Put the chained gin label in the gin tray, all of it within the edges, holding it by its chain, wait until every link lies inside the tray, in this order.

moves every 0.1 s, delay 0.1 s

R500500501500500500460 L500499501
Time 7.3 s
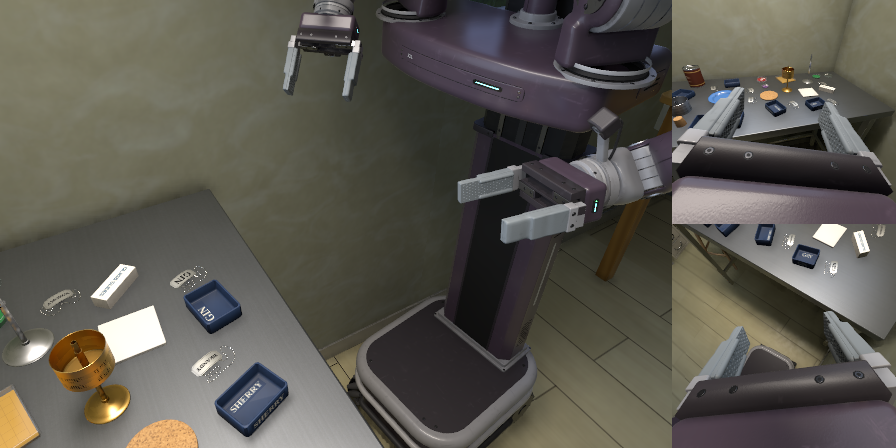C538 R490583442482574435404501528094e509472483 L540587364404507474475514596094e605526342

R496503498500500500460
R490508494501499500460e486506492
R480517488503497499460e474512486
R470525482505496499461e466520479
R465530478505495499500
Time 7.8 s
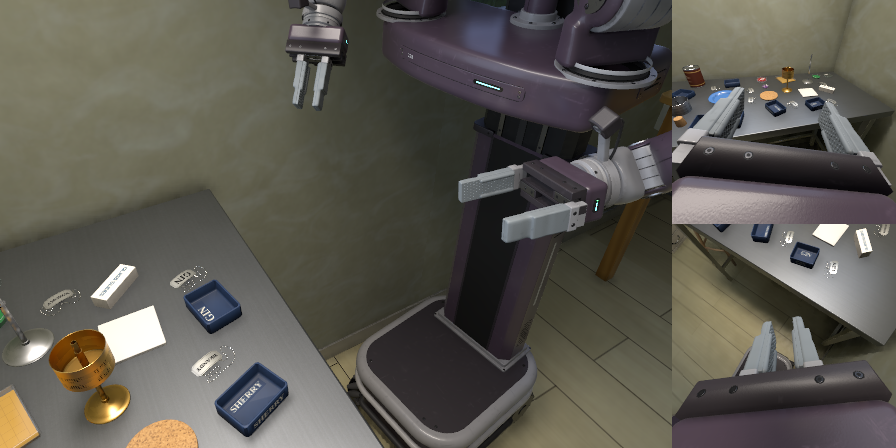C538 R484589438484576437403501525014e503475480 L541587365404507473475514596094e605526342

R464531478505495500500
R464531478505496500500
R464531478506496500500
R464530478506495500500
R464530479505495500500
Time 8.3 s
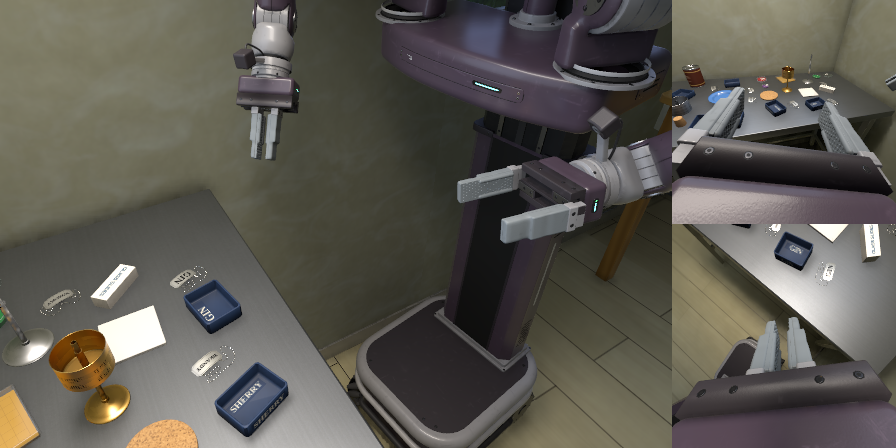C538 R463608424492583444401500515014e482493464 L540587365404507473475514596094e605526342

R464530479505496500500
R464531479506496500500
R465529479506496500500
R467526481505496500500
R474520485503497501500
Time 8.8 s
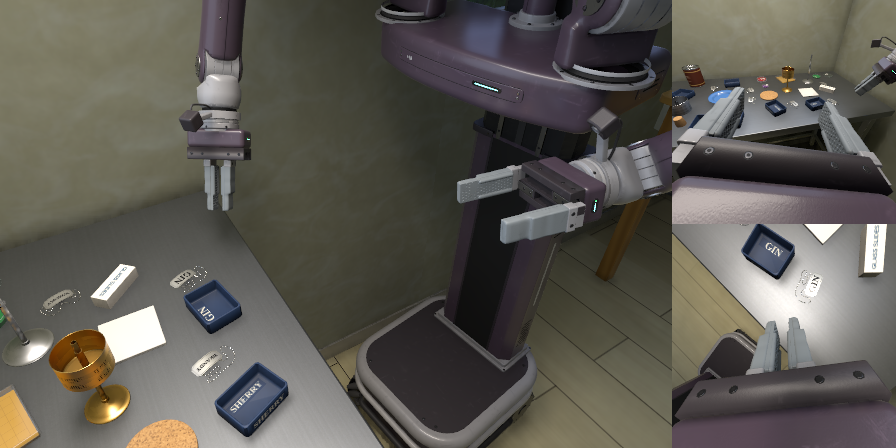C538 R445624411498588453400501506014e470509453 L540587364404507473475514596094e605526342

R483513491502498501500
R491506496
hold
hold
hold
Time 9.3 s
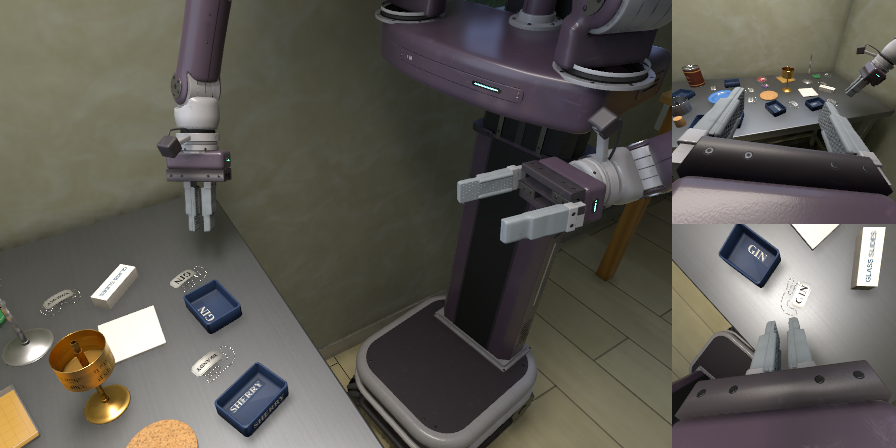C538 R440628409498589454400500504014e468514451 L540587365404507473475514596094e605526342

hold
hold
hold
R501498502
hold
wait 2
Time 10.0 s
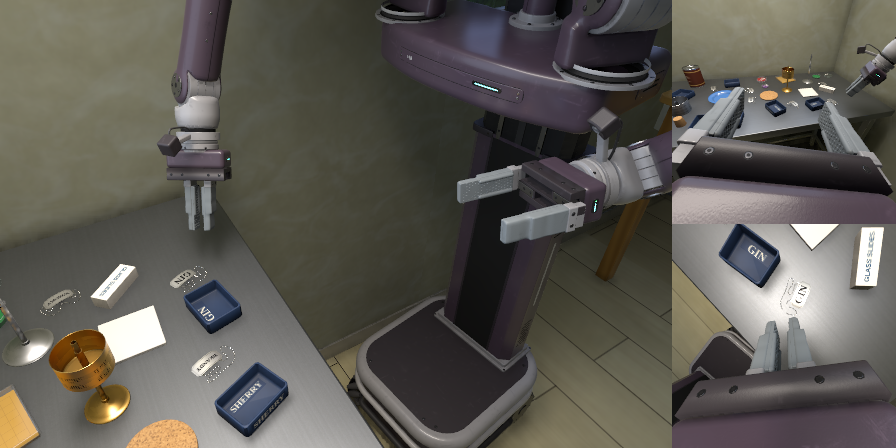C538 R440628409498589454400500504014e468514452 L540587364404507474475514596094e605526342

R500503496
R500508490
R500515481
R500519475500500500500
R500521475
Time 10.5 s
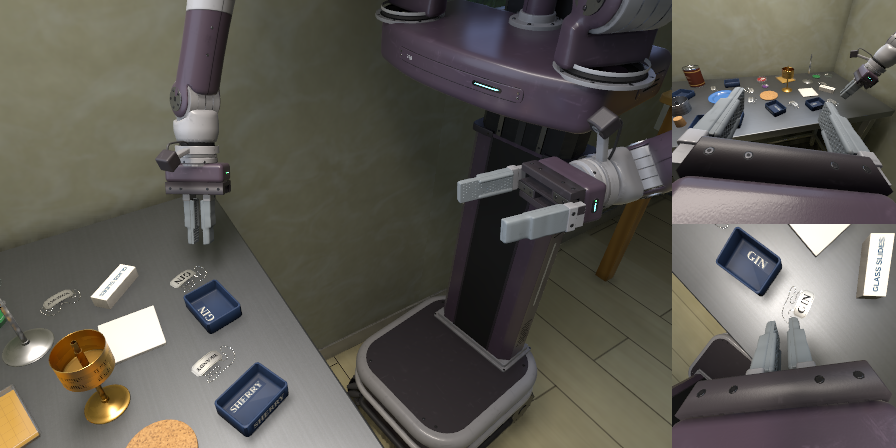C538 R441634401499589454400500504014e468521446 L540587364404507473475514596094e605526342

R499520478
R500516485
R500510493
hold
hold
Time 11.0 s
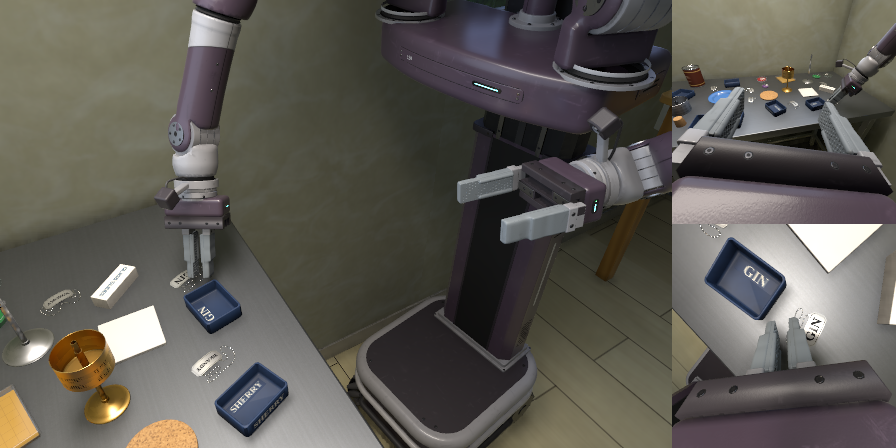C538 R441642394499589454400500504014e469530442 L540587364404507474475514596094e605526342

R500499501
hold
hold
R500501501
R500503501
R500504501
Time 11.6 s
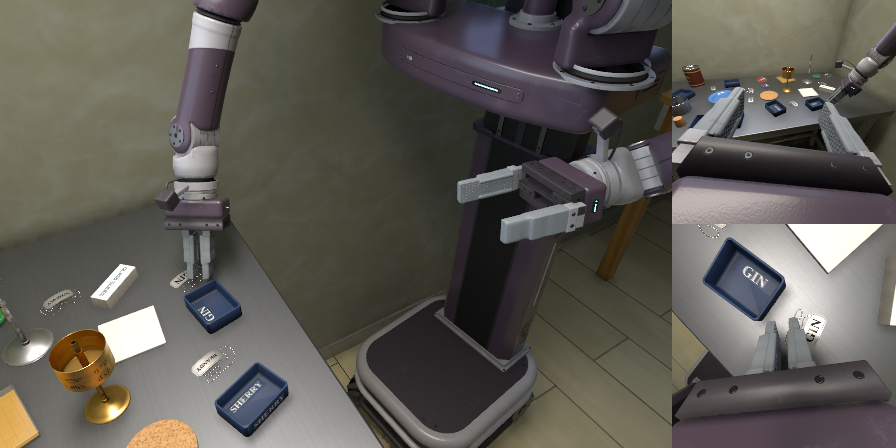C538 R440643394498589454400500504014e469531442 L540587364404507474475514596094e605526342

R500504501
R501504501
R501503501
R500499501
hold
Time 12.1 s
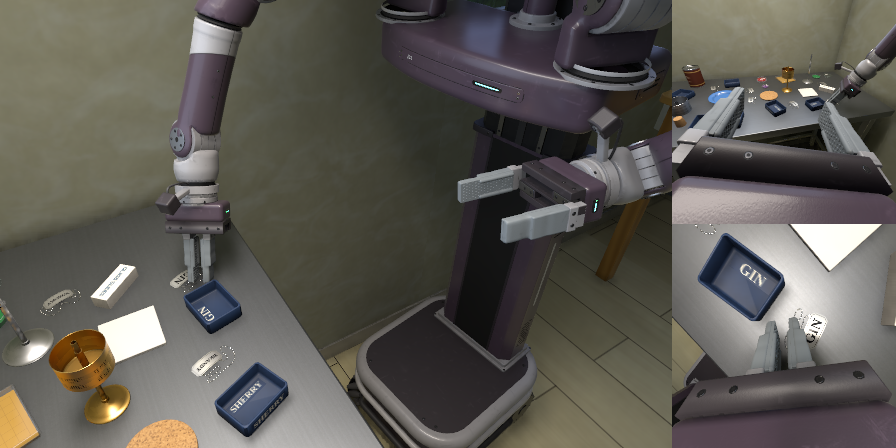C538 R440644394498589454400500504014e469532442 L540587365404507474475514596094e605526342

R500499501
hold
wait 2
R501499501500500500497
R501500501
hold
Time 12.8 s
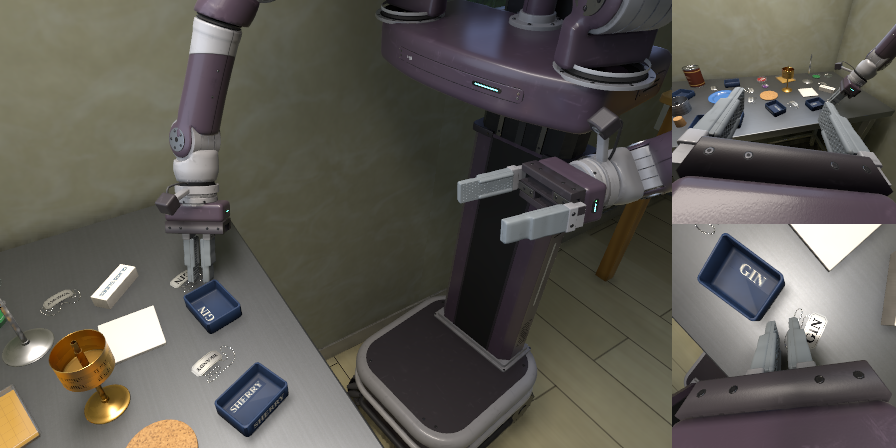C538 R440644394498589454400500504013e469532442 L540587364404507474475514596094e605526342

R500500501500500500497
hold
R500500501500500500497
R500500501
hold
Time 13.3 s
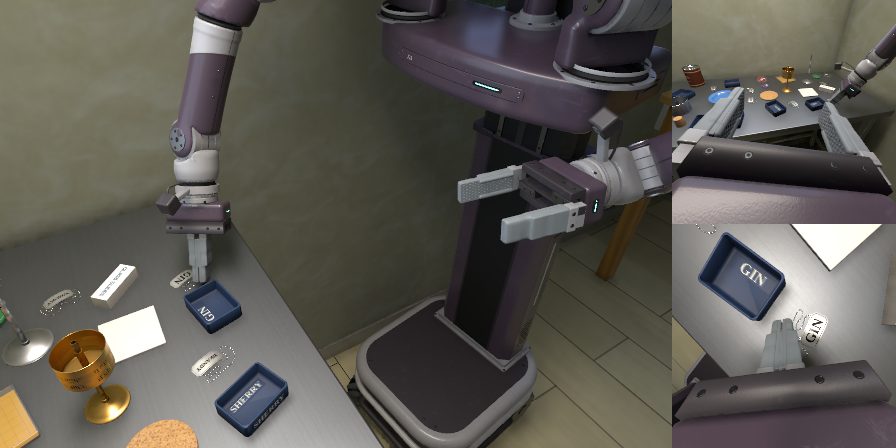C538 R440644394498589455400500504000e469532442 L540587364404507474475514596094e605526342

hold
R499489501
R498477501
R496467501
R494465501
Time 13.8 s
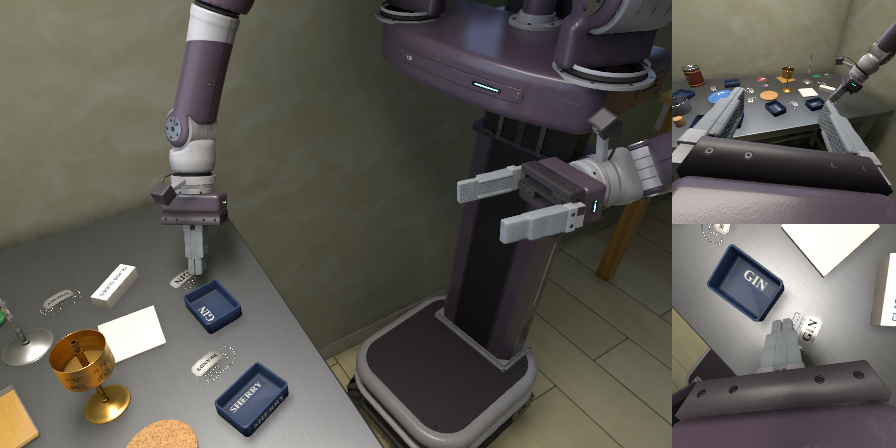C538 R440638394498589454400500504000e469528442 L540587364404507474475514596094e605526342

R493466501
R494469501500500500500
R495472501
R495472501
R497473501
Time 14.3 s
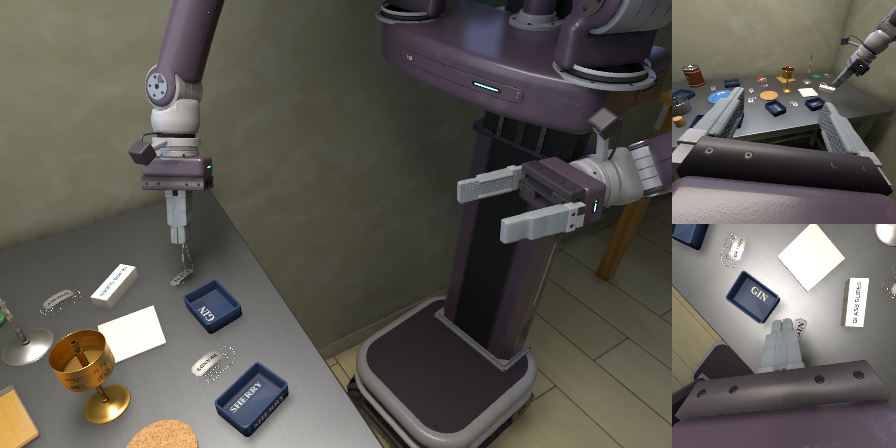C538 R436620394498589454400500504000e470512445 L540587364404507474475514596094e605526342

R498472501
R500468501
R500466501
R500477502
R501492502
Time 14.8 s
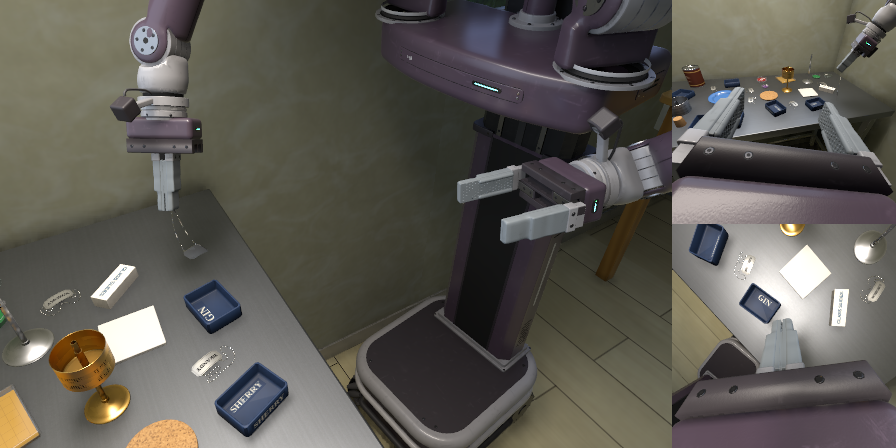C538 R435606394498589454400500504000e473502447 L540587364404507474475514596094e605526342

hold
hold
R500499501
R501499499500501500500
R504499495500503500500
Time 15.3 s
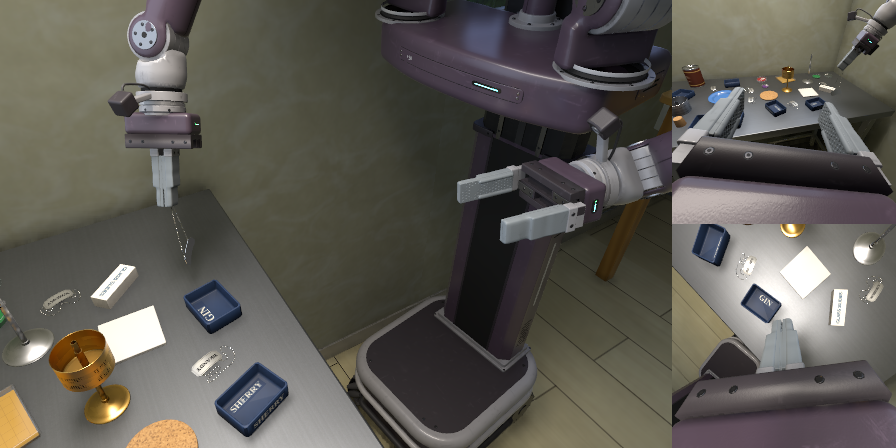C538 R435605393498589454400500505000e474501447 L540587364404507474475514596094e605526342

R509499489500505500500
R516499479500510500500
R520499472499513500500
R520501472499513501500
R516502477500511501500
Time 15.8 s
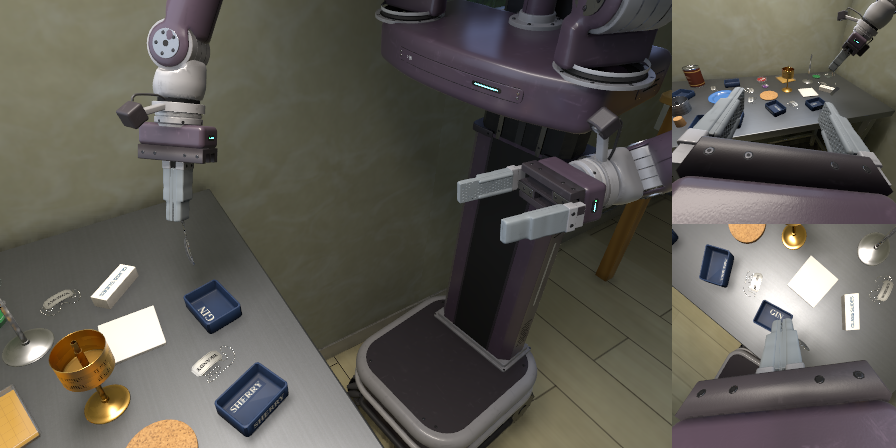C538 R443605382489589455403500523000e481500439 L540587364404507473475514596094e605526342

R511502486500507500500
R506502493499504500500
R502500498
R501499500
hold
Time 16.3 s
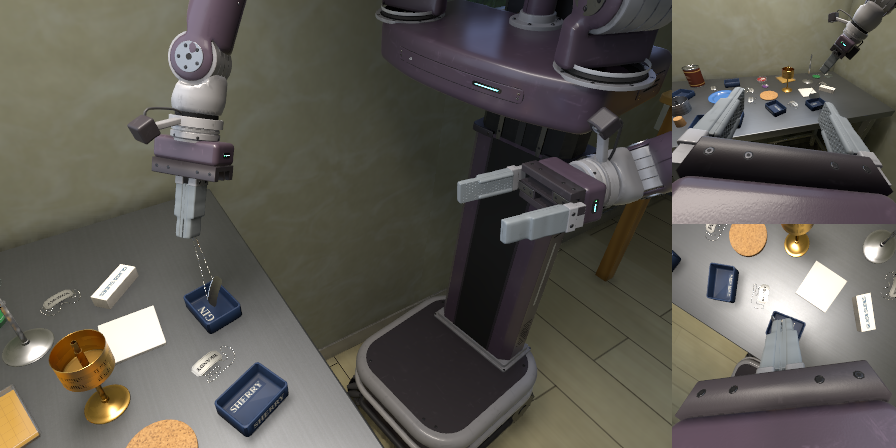C538 R446607378486589456404500530000e484501436 L540587364404507474475514596094e605526342

hold
R500500502
R498505501
R496511500
R497513500
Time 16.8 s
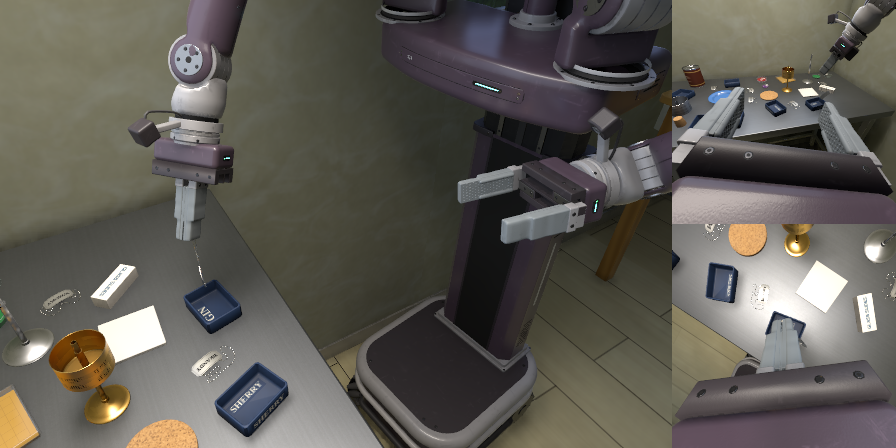C538 R446609377486589456404500530000e483503435 L540587364404507474475514596094e605526342

R500513501
R505510499
R509508496
R511506494
R513506494
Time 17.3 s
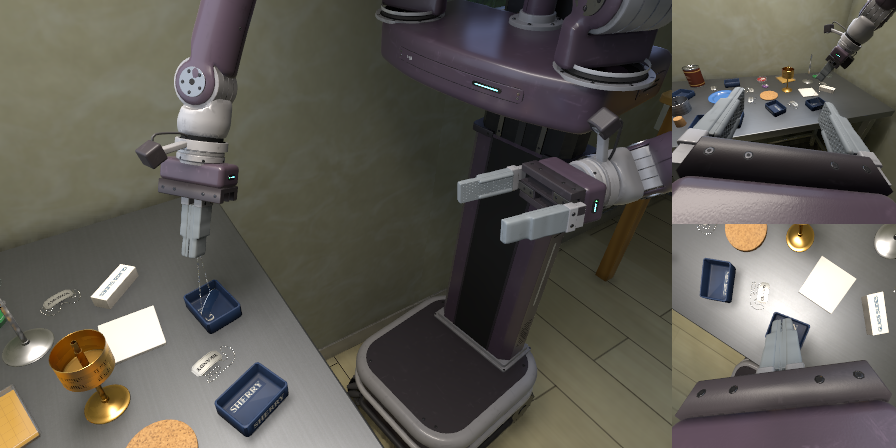C538 R449615375486589456404500530000e484507433 L540587364404507474475514596094e605526342

R511505494
R509504496
R506505498
R502507501
R499508504
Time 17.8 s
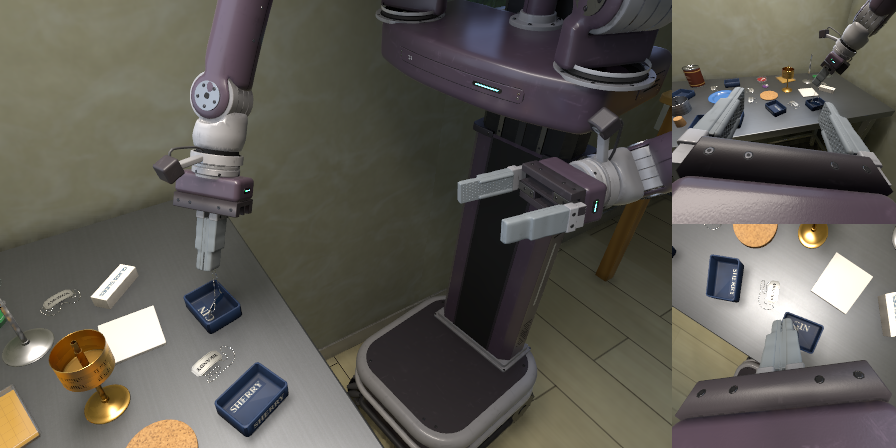C538 R453618373486589456404499530000e486509431 L540587364404507474475514596094e605526342

R497509506
R496511507
R497513508
R498514507
R498516506
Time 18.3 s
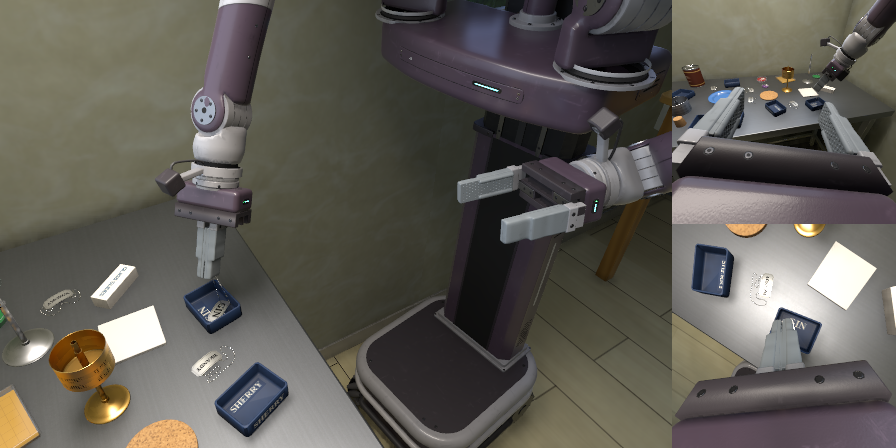C538 R451625376486589456404500529000e484516432 L540587364404507474475514596094e605526342

R499517505
R499517505
R499516505
R499517505
R496515500
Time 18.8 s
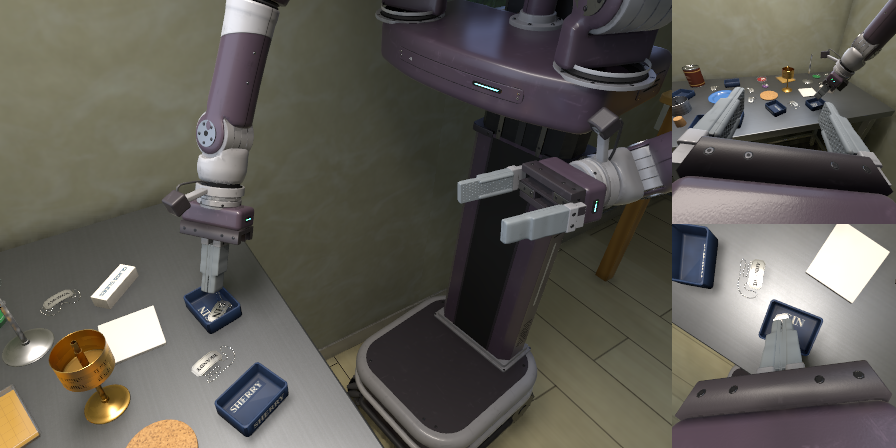C538 R450634378486589456404500529000e483523432 L540587364404507474475514596094e605526342

R494512496
R493509496
R494505497
R496502498
R499500500
